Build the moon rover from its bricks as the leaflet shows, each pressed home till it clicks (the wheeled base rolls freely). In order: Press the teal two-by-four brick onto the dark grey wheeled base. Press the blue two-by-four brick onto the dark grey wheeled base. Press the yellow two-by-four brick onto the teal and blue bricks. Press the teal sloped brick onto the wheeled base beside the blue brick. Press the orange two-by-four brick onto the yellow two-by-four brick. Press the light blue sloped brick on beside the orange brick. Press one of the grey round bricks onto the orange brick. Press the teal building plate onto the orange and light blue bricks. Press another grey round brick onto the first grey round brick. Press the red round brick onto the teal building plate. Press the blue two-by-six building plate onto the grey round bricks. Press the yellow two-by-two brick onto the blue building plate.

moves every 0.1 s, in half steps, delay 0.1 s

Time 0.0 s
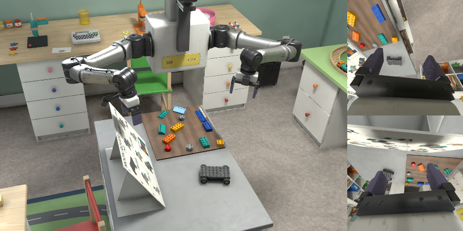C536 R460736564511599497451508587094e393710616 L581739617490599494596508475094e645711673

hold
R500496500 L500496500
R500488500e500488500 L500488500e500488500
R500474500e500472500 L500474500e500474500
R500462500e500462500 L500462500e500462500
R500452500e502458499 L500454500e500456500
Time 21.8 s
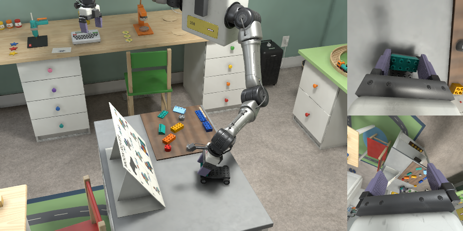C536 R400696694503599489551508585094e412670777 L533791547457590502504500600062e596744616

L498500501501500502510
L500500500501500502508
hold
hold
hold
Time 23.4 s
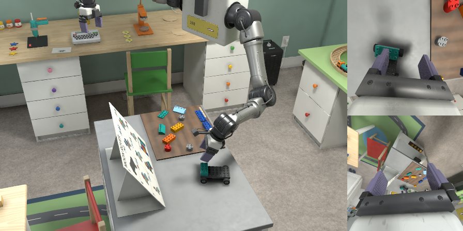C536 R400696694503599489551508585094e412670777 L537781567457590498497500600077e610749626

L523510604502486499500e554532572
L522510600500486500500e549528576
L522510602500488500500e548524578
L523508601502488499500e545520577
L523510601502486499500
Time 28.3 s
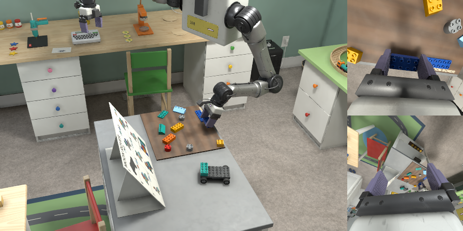C536 R400696694503599489551508585094e412670777 L543786624461591488471500596062e629761675

L505474414500510500500
L507484400500512500500
L507490394500514500500
L507490394500514500500
L507490394498514501500
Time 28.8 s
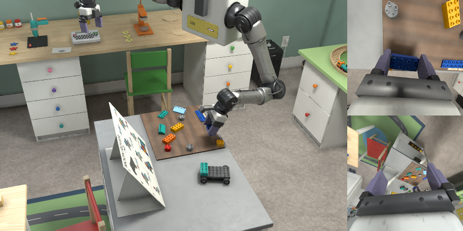C536 R400696694503599489551508585094e412670777 L545783600460591493482500598062e627757652

L507492394498514501500e479478426
L507492394500514500500e473478428
L507492394500514500500
L507492394500514500500
L507494394499514498500
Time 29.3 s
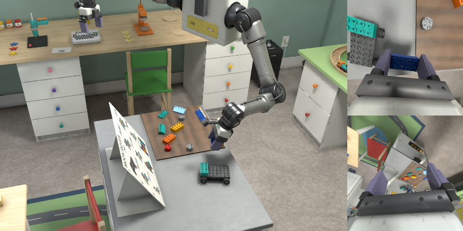C536 R400696694503599489551508585094e412670777 L547781571459591499496499600062e620750632

L507496397497514500500
L508500401498512501500
L506508421500508500500
L503514445
L501520473
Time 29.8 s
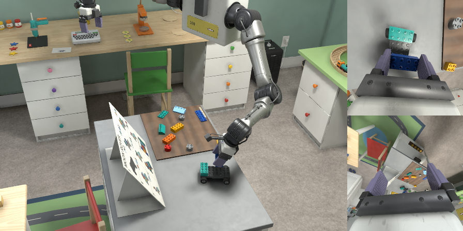C536 R400696694503599489551508585094e412670777 L549781548458591503505499600062e610742617

L499520490
L500516497
L500510500
hold
hold
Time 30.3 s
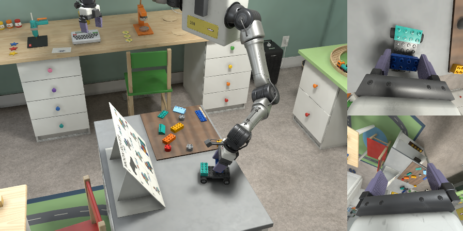C536 R400696694503599489551508585094e412670777 L549785547459591502505500600062e608742617

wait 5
L502504499
L503508500
L501512502
L500514500
L500514500499500498500
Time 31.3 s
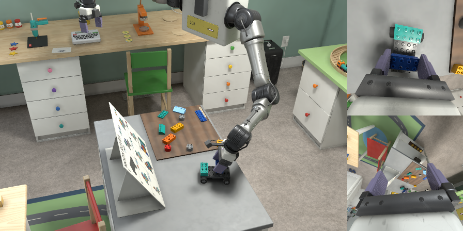C536 R400696694503599489551508585094e412670777 L549787547459591502505500600062e608742617

L500512500
L500510500
L500508500
L500506500
L500504500
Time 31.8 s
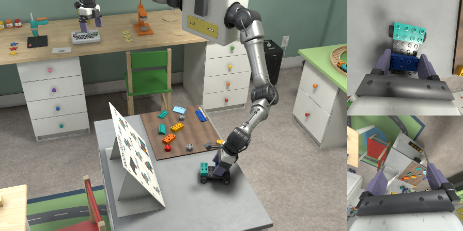C536 R400696694503599489551508585094e412670777 L549790547459591502505500600062e607743617

L500504500
hold
L498502501
L498502501
L500504503
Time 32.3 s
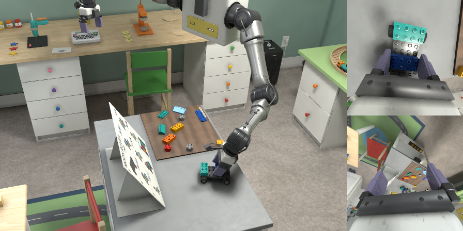C536 R400696694503599489551508585094e412670777 L549790547459591502505500600062e607743617

L501504504
L501504502
L500506500
L500508500
L500512503
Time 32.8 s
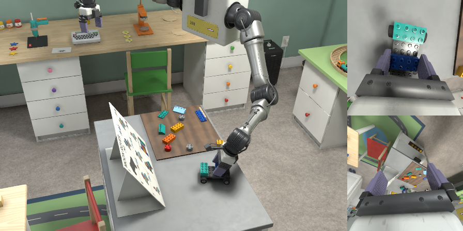C536 R400696694503599489551508585094e412670777 L549790547459591502505500600062e607743617

L501516504500500500500
L501522507
L501526510502500499500
L502530512
L500532513504500499500
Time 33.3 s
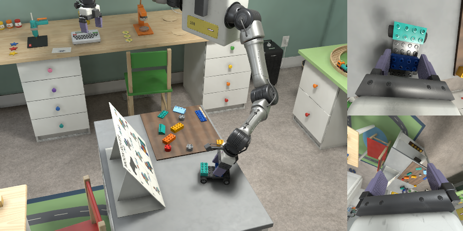C536 R400696693503599489551508585094e412670777 L549791547459591502505500600062e607743618

L500534516
L501534517
hold
hold
hold
